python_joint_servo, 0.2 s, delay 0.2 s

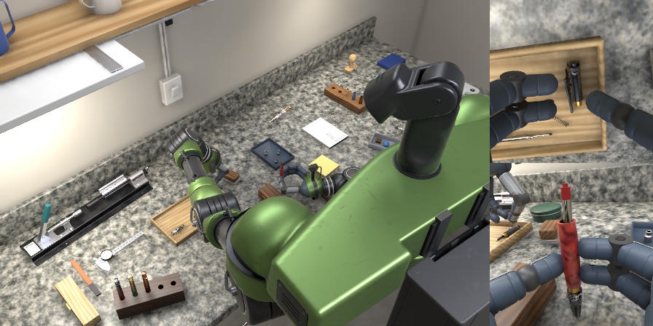R joints 23 3 81 88 -90 -3, 614 -215 61, 89 46 -5, 46 -89 0, 9, tips 0 -13 129, 12 13 130, -12 13 130. L joints -14 52 36 40 -81 96, 717 -13 32, 0 0 -100, -6 -100 0, 21, tips 0 20 130, 12 -19 131, -12 -18 131. Torso joints 683. Base. Camera -263 502 1206, 60 -40 -70, -56 -83 -1
right.servo_j([0.409, 0.060, 1.418, 1.533, -1.579, -0.061])
right.gripper.move(0.009)
right.move_thumb(0.000, -0.013, 0.129)
right.move_index(0.012, 0.013, 0.130)
right.move_middle(-0.012, 0.013, 0.130)
left.servo_j([-0.249, 0.901, 0.620, 0.695, -1.408, 1.681])
left.gripper.move(0.021)
left.move_thumb(0.000, 0.020, 0.130)
left.move_index(0.012, -0.019, 0.131)
left.move_middle(-0.012, -0.018, 0.131)
torso.move(0.683)
base.move(0.000, 0.000, 0.000)

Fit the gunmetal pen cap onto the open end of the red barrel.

right.gripper.move(0.000)
right.move_thumb(0.000, -0.009, 0.127)
right.move_index(0.012, 0.009, 0.129)
right.move_middle(-0.012, 0.009, 0.129)
left.servo_j([-0.252, 0.842, 0.716, 0.673, -1.348, 1.816])
left.move_index(0.012, -0.018, 0.131)
